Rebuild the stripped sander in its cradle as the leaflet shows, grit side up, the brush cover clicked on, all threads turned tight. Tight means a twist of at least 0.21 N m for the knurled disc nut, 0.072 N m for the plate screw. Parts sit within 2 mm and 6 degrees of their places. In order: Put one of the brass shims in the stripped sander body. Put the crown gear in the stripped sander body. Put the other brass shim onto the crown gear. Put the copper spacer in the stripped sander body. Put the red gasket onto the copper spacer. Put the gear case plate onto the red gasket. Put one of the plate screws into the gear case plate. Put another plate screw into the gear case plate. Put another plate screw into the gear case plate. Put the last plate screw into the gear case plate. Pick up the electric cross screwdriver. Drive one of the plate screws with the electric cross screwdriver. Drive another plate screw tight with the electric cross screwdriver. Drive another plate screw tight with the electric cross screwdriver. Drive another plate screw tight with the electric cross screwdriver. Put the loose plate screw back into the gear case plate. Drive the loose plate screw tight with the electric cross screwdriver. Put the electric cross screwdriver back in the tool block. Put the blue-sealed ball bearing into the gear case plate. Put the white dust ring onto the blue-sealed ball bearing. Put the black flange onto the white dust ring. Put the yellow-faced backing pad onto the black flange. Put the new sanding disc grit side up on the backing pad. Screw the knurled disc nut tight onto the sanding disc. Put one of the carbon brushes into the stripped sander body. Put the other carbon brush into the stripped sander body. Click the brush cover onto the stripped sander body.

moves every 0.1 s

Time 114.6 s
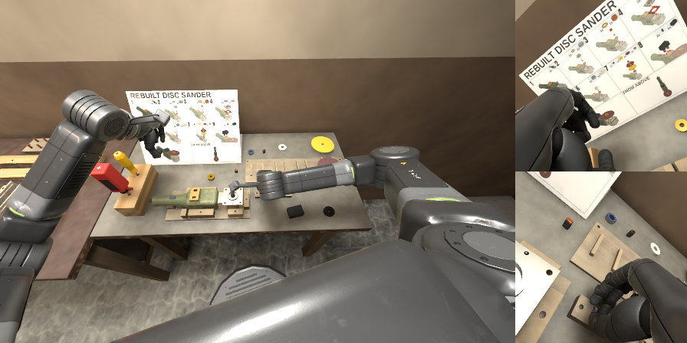C554 R506651335500600496497504600003t515539624i524562626m506553625r490540566l478539559e585587314 L429599343500600500512500401017t517476606i517431607m506456574r490460566l478460559e390586261 E483553

Rl501500498
hold
hold
R500499499
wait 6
R500495499
R500491499
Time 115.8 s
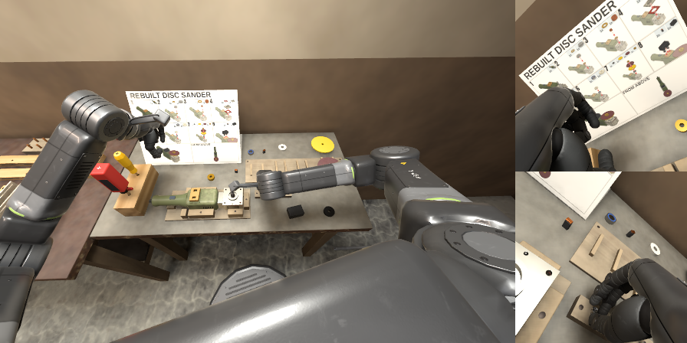C554 R506650334500600496497504600003t515539624i524562626m506554625r490540564l479539558e585587314 L429599343500600500512500401017t517476606i517431607m506456574r490460566l478460559e390586261 E483553

R500486499
R500484500
R500487500
hold
hold
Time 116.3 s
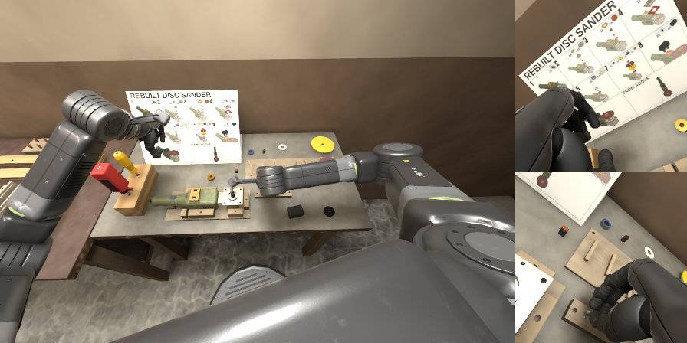C554 R506645334500600496497504600000t515541624i523557625m506554625r490540564l479539558e585585315 L429599343500600500512500401017t517476606i517431607m506456574r490460566l478460559e390586261 E483553

hold
Rt500499500
Rt500495500i500502500m500504500r500500501l500500501
Rt500491500i500505500m500507500r500500502l500500502
Rt500491500m500508500
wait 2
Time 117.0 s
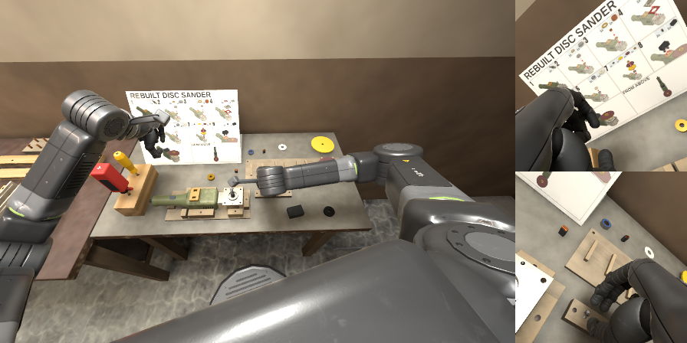C554 R506645334500600496497504600015t515532624i523562625m506562625r490540566l479539559e585585315 L429599343500600500512500401017t517476606i517431607m506456574r490460566l478460559e390586261 E483553

hold
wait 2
R500485499
R500474499
R500480499
R500497499
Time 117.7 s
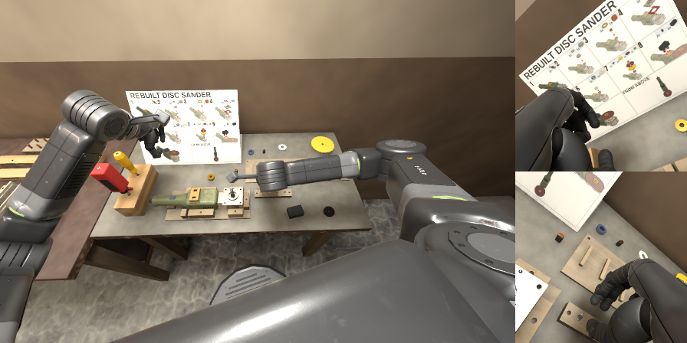C554 R506639334500600496497504600016t515531624i524562625m506563625r490540566l479539559e586583316 L429599343500600500512500401017t517476606i517431607m506456574r490460566l478460559e390586261 E483553

Re498499501
R500503499
hold
hold
hold
R500511499
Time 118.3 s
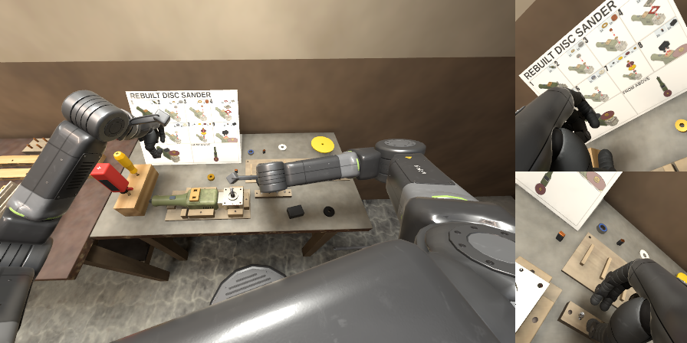C554 R506641334500600496497504600016t515531624i524562625m506563625r490540566l479539559e585583316 L429600343500600500512500401017t517476606i517431607m506456574r490460566l478460559e390587261 E483553

R501522500
R501525499
R500518500
R500511499
R500507499
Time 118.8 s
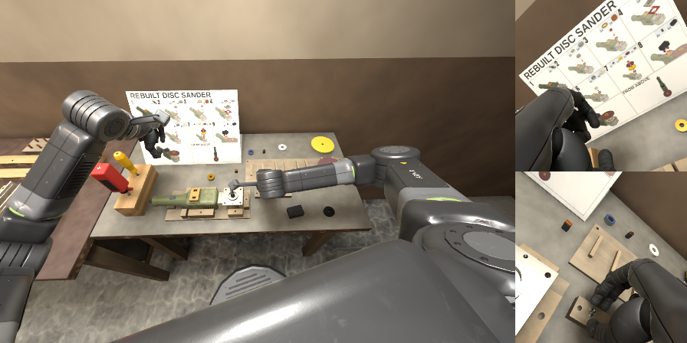C554 R506650335500600496497504600016t515531624i524562625m506563625r490540566l479539559e585587314 L429600343500600500512500401017t517476606i517431607m506456574r490460566l478460559e390587261 E483553

hold
hold
hold
Rt500501500i500499500m500498500
Rt500503500i500496500m500495500
hold
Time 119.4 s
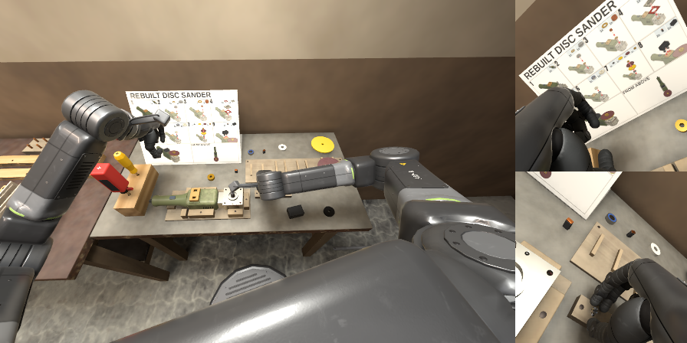C554 R506651334500600496497504600012t515533624i524560625m506560625r490540566l479539559e585587314 L429600343500600500512500401017t517476606i517431607m506456574r490460566l478460559e390587261 E483553

Rt500503500i500496500m500495500
Rt500503500i500496500m500495500
Ri500496500m500495500
Rt500503500i500496500m500495500
Rt500501500m500496500
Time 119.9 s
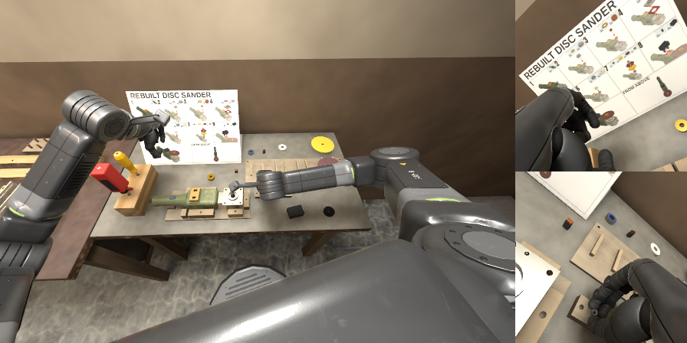C554 R506650334500600496497504600002t515536624i524555626m507552625r490540566l479539559e585587314 L429600343500600500512500401017t517476606i517431607m506456574r490460566l478460559e390587261 E483553

Ri500500499m500500499r500500499l500500499
hold
Rt500503500i500499500m499500500r500500498
Rm500499500l500500499
Rt500502500i499497500
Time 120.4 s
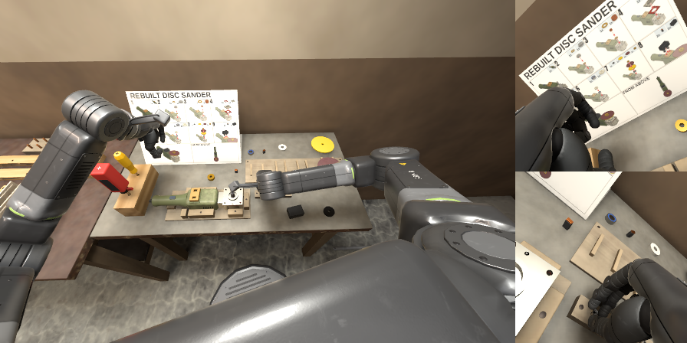C554 R506650334500600496497504600001t515537625i524555626m506551625r490540564l479539558e585587314 L429600343500600500512500401017t517476606i517431607m506456574r490460566l478460559e390587261 E483553

hold
Rt501501499
hold
Rt501502499
hold
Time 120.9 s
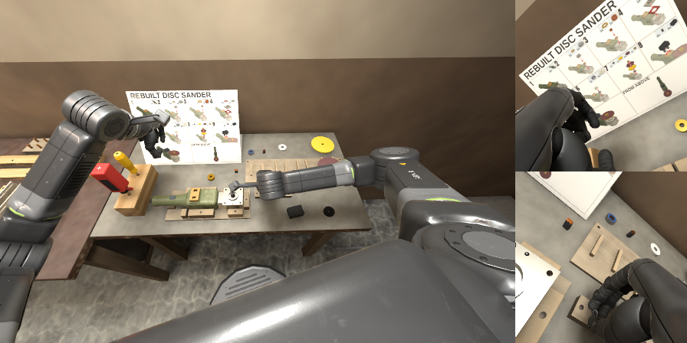C554 R506650334500600496497504600002t515536624i524555626m506551624r490540564l479539558e585587314 L429600343500600500512500401017t517476606i517431607m506456574r490460566l478460559e390587261 E483553

hold
hold
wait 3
R500499500
hold
hold
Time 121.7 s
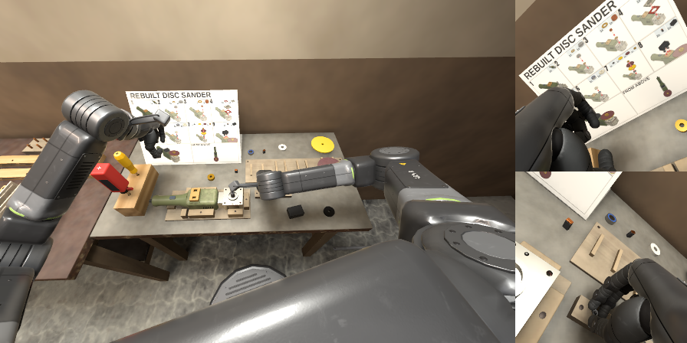C554 R506650334500600496497504600001t515536624i523555626m506551624r490540564l479539558e585587314 L429600343500600500512500401017t517476606i517431607m506456574r490460566l478460559e390587261 E483553

hold
hold
hold
R501495499
R501491499
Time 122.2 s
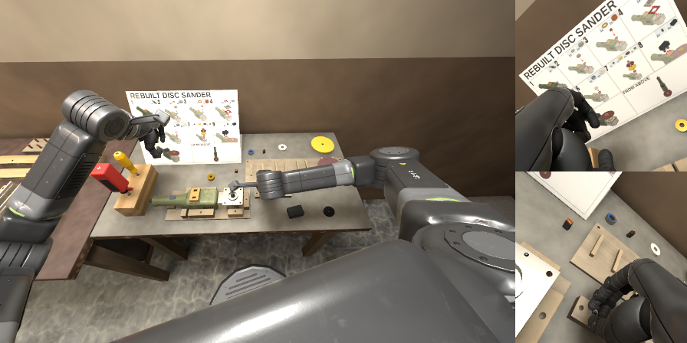C554 R506650335500600496497504600001t515536624i523555626m506551624r490540564l479539558e585587314 L429600343500600500512500401017t517476606i517431607m506456574r490460566l478460559e390587261 E483553

R500486499
R500484499
R500488499
hold
hold
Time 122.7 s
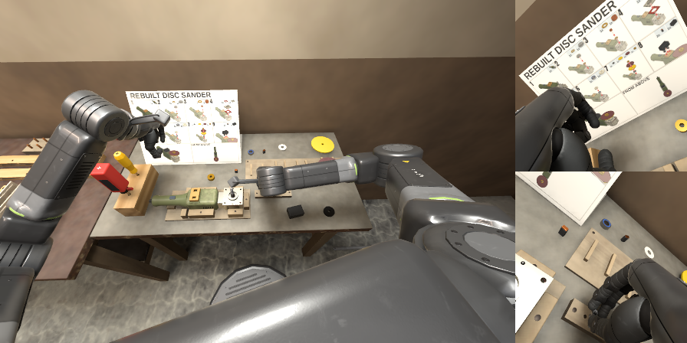C554 R506645334500600496497504600001t515536624i523555626m506551624r490540564l479539558e586586315 L429599343500600500512500401017t517476606i517431607m506456574r490460566l478460559e390587261 E483553

hold
R499490507e499492505
R496482516e497487508
R486481527e487488512
R473487529
R459489522
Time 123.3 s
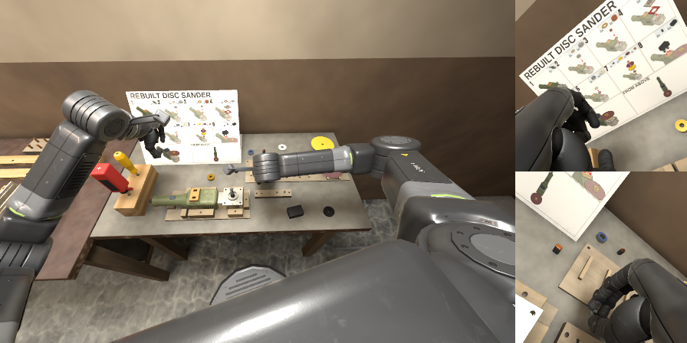C554 R501640343500600496497504600001t515536624i523555626m506551624r490540564l479539558e581582319 L429600343500600500512500401017t517476606i517431607m506456574r490460566l478460559e390587261 E483553

R450487509
R446485498e446501512
R447485490e446500509
R454486479e452501505
R465490469e461505500
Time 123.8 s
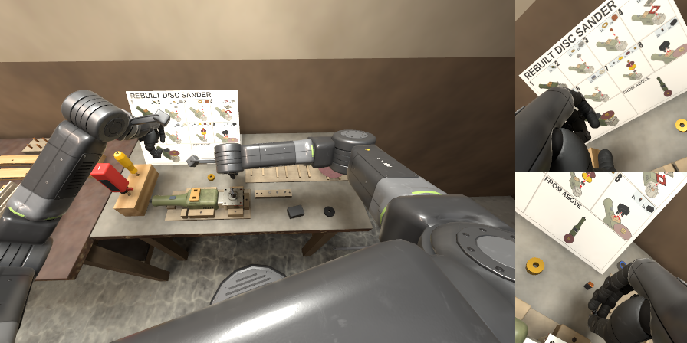C554 R479634344500600496497504600001t515536624i523555626m506551624r490540564l479539558e558583324 L429600343500600500512500401017t517476606i517431607m506456574r490460566l478460559e390587261 E483553

R481498467501500500500e476507497
R494504471
R501506482
hold
hold
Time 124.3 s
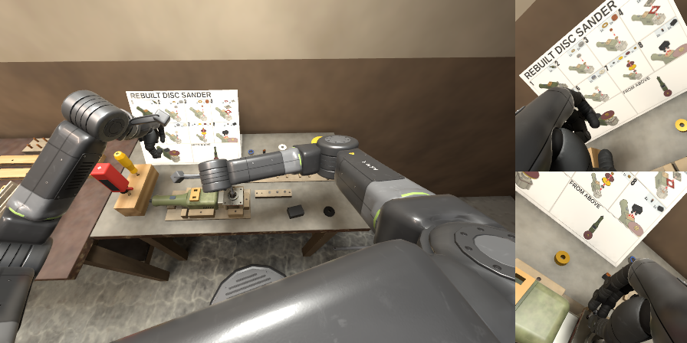C554 R472635332500600497497503600001t515536624i523555626m506551624r490540564l479539558e551586322 L429599343500600500512500401017t517476606i517431607m506456574r490460566l478460559e390587261 E483553

hold
R502501500
R502504500
hold
hold
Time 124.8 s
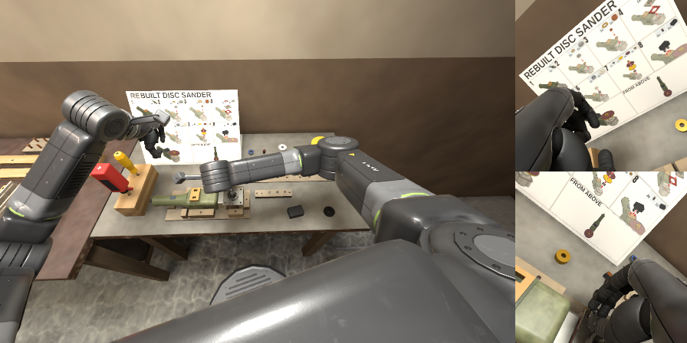C554 R473636332500600497497503600001t515536624i523555626m506551624r490540564l479539558e552586322 L429600343500600500512500401017t517476606i517431607m506456574r490460566l478460559e390587261 E483553

hold
R501501499
R501503499
R501503499
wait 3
R501501499
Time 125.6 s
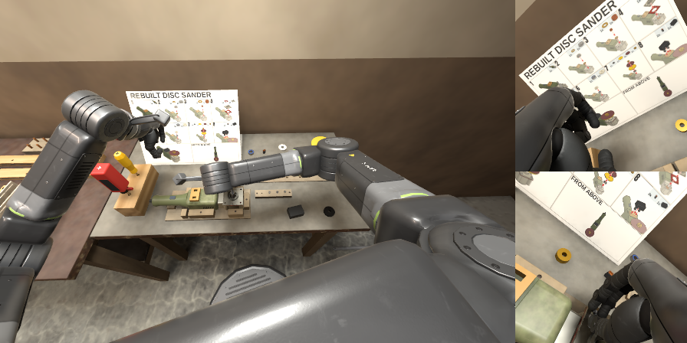C554 R473637332500600497497503600001t515536624i523555626m506551624r490540564l479539558e552587322 L429600343500600500512500401017t517476606i517431607m506456574r490460566l478460559e390587261 E483553

R501503499
R501503500
R501501500
hold
hold
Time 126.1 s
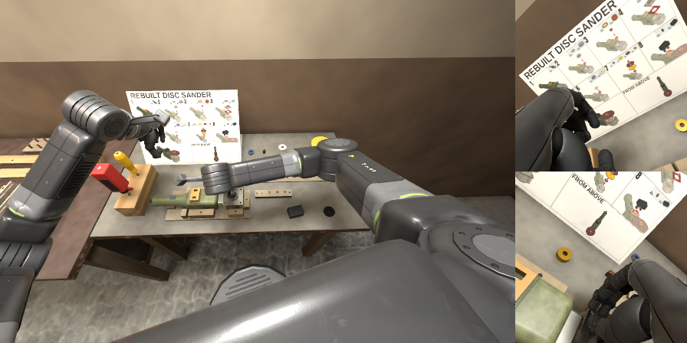C554 R473638332500600497497503600001t515536624i523555626m506551624r490540564l479539558e552587321 L429600343500600500512500401017t517476606i517431607m506456574r490460566l478460559e390587261 E483553

Rt500501500i500499500
Rt500499500i500499500
Ri500501500m500501500
Rt500498500i500502500m500502500
Rt500498500i500503500m500503500
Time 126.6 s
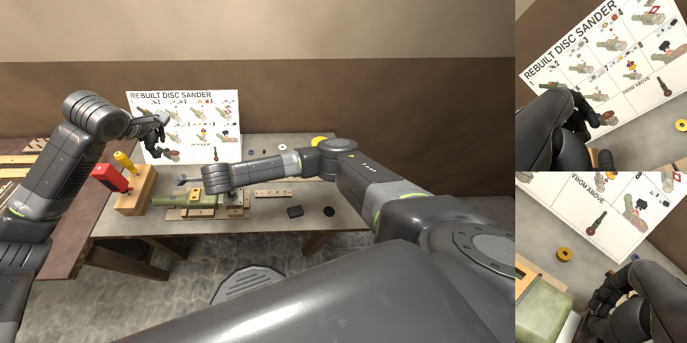C554 R473638332500600497497503600005t515534624i524556626m506552624r490540564l479539558e552587321 L429600343500600500512500401017t517476606i517431607m506456574r490460566l478460559e390587261 E483553

Rt500497500i500503500m500504500
Ri500504500m500507501r500500501l500500501
Rt501500500m500506501r500500502
hold
Rm500502500
Rl501500501
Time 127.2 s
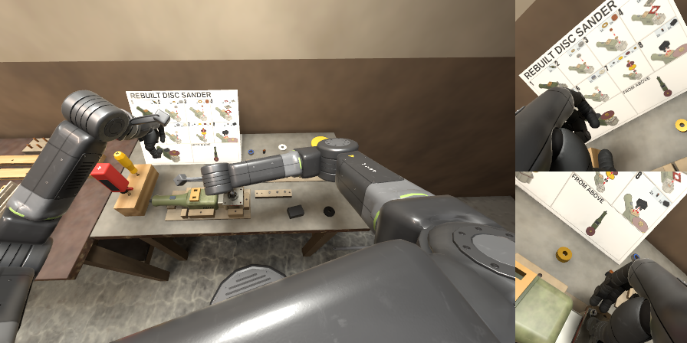C554 R473638332500600497497503600012t515533624i524561626m507561625r490540566l479539559e552587321 L429600343500600500512500401017t517476606i517431607m506456574r490460566l478460559e390587261 E483553

hold
hold
R502491505500498500500t500498500i500502499m500502500
R504484512500496500500
R509485523501493500500i500502500
R516493529501489501500
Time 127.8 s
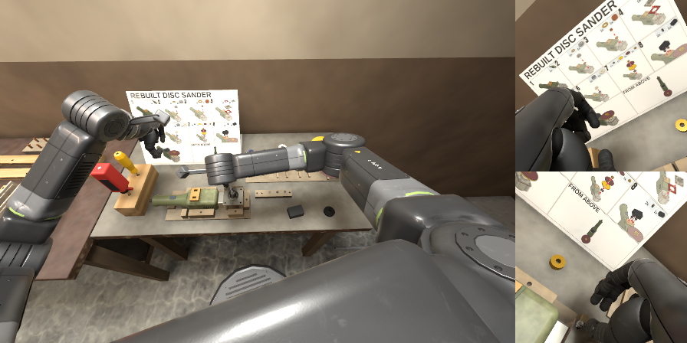C554 R474635336501600497492503600016t515531624i524563625m507563625r490540566l479539560e555584323 L429600343500600500512500401017t517476606i517431607m506456574r490460566l478460559e390587261 E483553

R532500528501482501500e549483503
R548502520500476501500
R559501505501475501500
R563501490501478501500
R560502478501484501500
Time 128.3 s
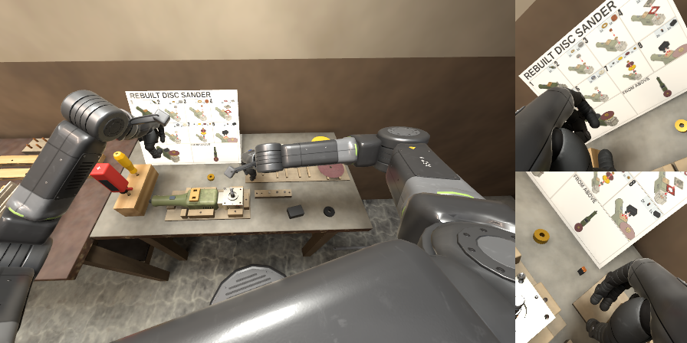C554 R498635342500600499457501590016t515531624i524563626m507563625r490540566l479539560e584577319 L429599342500600500512500401017t517476606i517431607m506456574r490460566l478460559e390586261 E483553

R556504473500488500500
R542510477500492500500e544489475
R528516484500495500500
R513513492500497500500
hold
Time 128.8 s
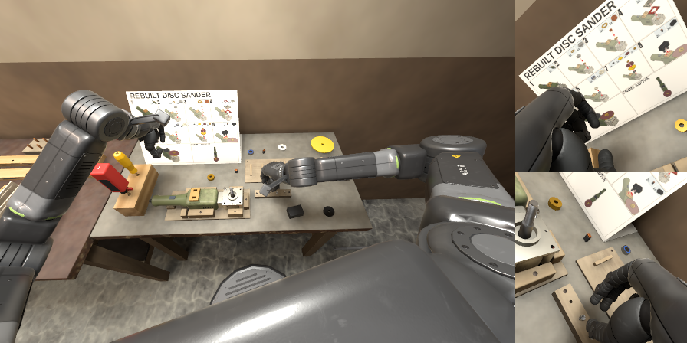C554 R513640334500600499447501585016t515531624i524563626m507563625r490540566l479539560e603573309 L429599343500600500512500401017t517476606i517431607m506456574r490460566l478460559e390587262 E483553

R500500499
hold
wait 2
R500510501
R500521502
R500525501
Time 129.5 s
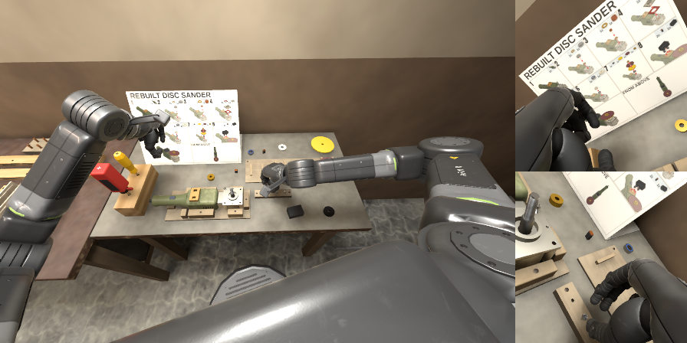C554 R513644335500600499447501585016t515531624i524563626m507563625r490540566l479539560e603575309 L429599343500600500512500401017t517476606i517431607m506456574r490460566l478460559e390587262 E483553

R500519500
R500512499
R500507499
hold
hold
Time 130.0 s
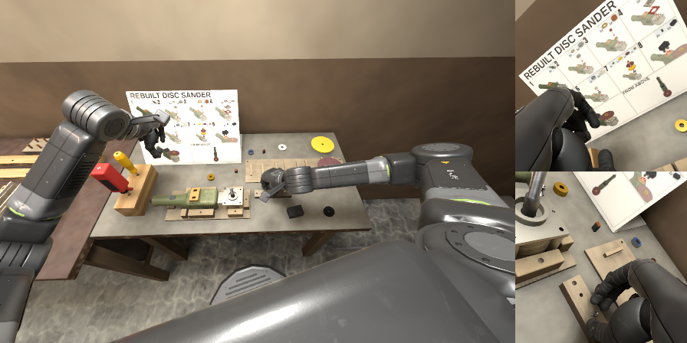C554 R513651335500600499447501585016t515531624i524563626m507563625r490540566l479539560e602578308 L429599343500600500512500401017t517476606i517431607m506456574r490460566l478460559e390587261 E483553

hold
Rt500503500i500496500m500497500
Rt500505500i500494500m500495500
Ri500494500m500495500
Rt500504500i500494500m500495500
Rt500504500i500494500m500495500
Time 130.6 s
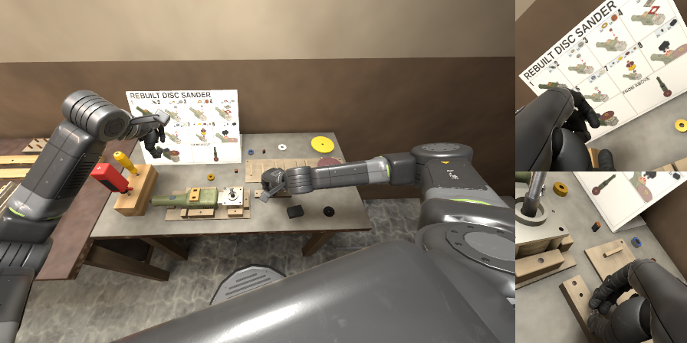C554 R513650335500600499447501585006t515536624i524557626m507558625r490540566l479539560e602578308 L429600343500600500512500401017t517476606i517431607m506456574r490460566l478460559e390587261 E483553

Rt500504500i500494499m500495500
Rt499500500i500497499
Rt500501499m500500499r500500499l500500499
hold
Rt501503499r500500498
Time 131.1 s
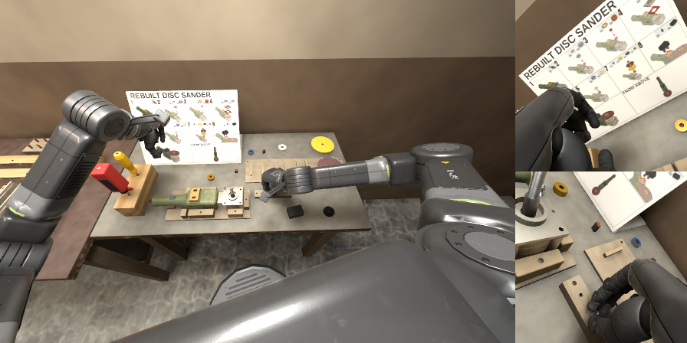C554 R513650335500600499447501585002t515536624i524553626m507554625r490540565l479539559e602578308 L429600343500600500512500401017t517476606i517431607m506456574r490460566l478460559e390587261 E483553

Rl500500499
hold
hold
hold
R499496499
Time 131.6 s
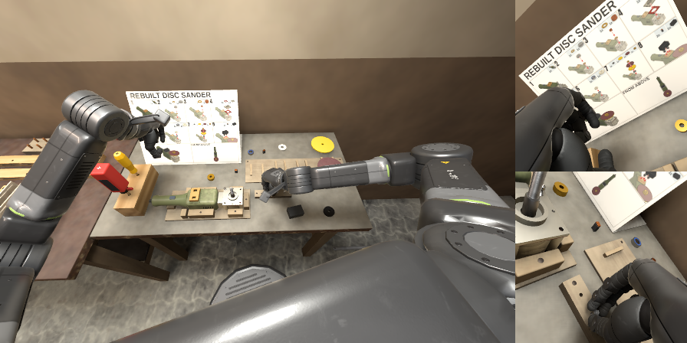C554 R513650335500600499447501585001t515537624i524553626m507555625r490540564l479539558e602578308 L429599343500600500512500401017t517476606i517431607m506456574r490460566l478460559e390587261 E483553

R500492499
R500486499
R500483499
R499487499
hold
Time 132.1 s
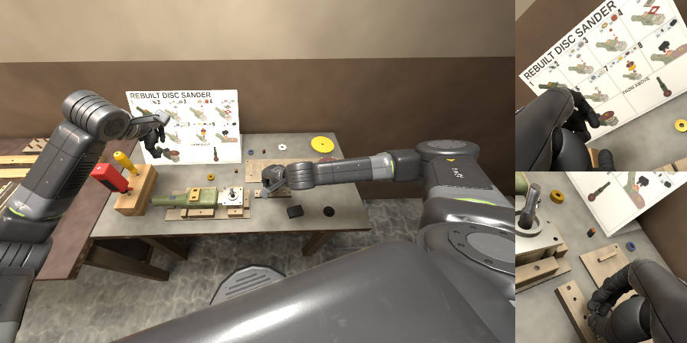C554 R513645335500600499447501585001t515537624i524553626m507555625r490540564l479539558e603576308 L429599343500600500512500401017t517476606i517431607m506456574r490460566l478460559e390587261 E483553

hold
hold
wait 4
R495487493500498500500e498494504
R490476487500496500500e497490507
R482468476500491500500
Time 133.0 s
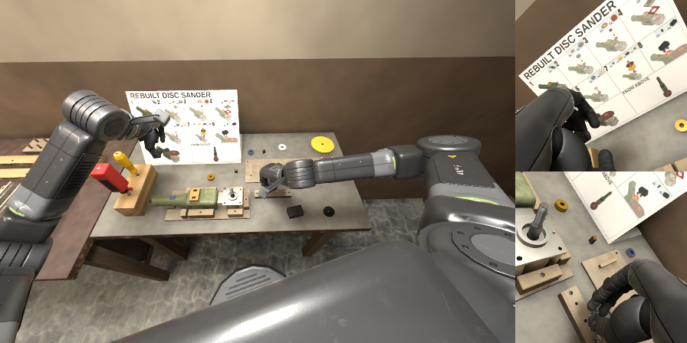C554 R511640332500600499444501583001t515537624i524553626m507555625r490540564l479539558e602574310 L429599343500600500512500401017t517476606i517431607m506456574r490460566l478460559e390586261 E483553

R476470467500488499500
R469471461500484500500
R466474461500481500500
R466480465500477500500
R466485471500475500500e474495517
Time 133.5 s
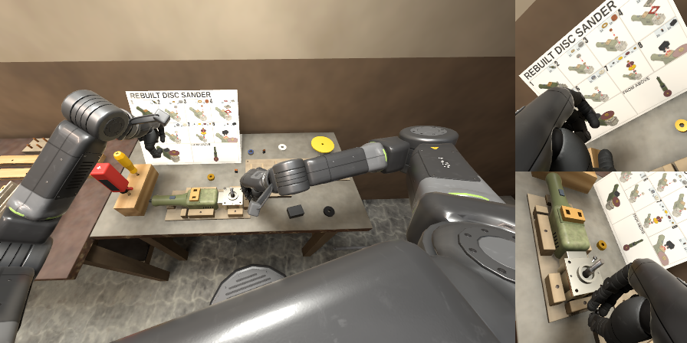C554 R496628316501600500422501563001t515537624i524553626m507555625r490540564l479539558e594573316 L429599343500600500512500401017t517476606i517431607m506456574r490460566l478460559e390586262 E483553

R468492479500474500500e475492516
R470496485500474500500
R471500491500474500500
R472503497500473500500
R471507507500473500500
